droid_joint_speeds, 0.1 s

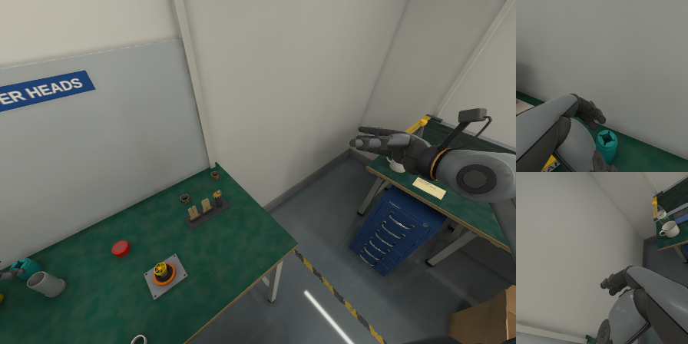R joints -21 44 37 129 -107 53 -93, 486 -316 439, 63 76 -20, 68 -65 -34, 96, tips 17 -13 122, 29 106 123, 6 107 125, -18 107 121. L joints -18 44 12 88 26 -30 82, 475 650 116, 60 -21 -77, -33 -94 0, 70, tips 17 -4 124, 27 -90 125, 6 -90 125, -13 -40 66. Torso joints 767. Base. Head -10 45. Camera 130 -14 725, 70 -12 -70, -17 -99 0

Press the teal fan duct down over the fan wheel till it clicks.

[-0.01, -0.01, 0.01, -0.01, 0.02, 0.00, -0.02, 0.00, 0.000, 0.000, 0.000, 0.000, 0.000, 0.000, 0.000, 0.000, 0.000, 0.000, 0.000, 0.000, 0.21, -0.12, 0.03, -0.55, -0.04, 0.33, -0.07, 0.27, 0.000, 0.000, 0.000, 0.000, 0.000, 0.000, 0.000, 0.000, 0.000, 0.000, 0.000, 0.000, 0.000, 0.000, 0.000, 0.00, 0.00, 0.00]
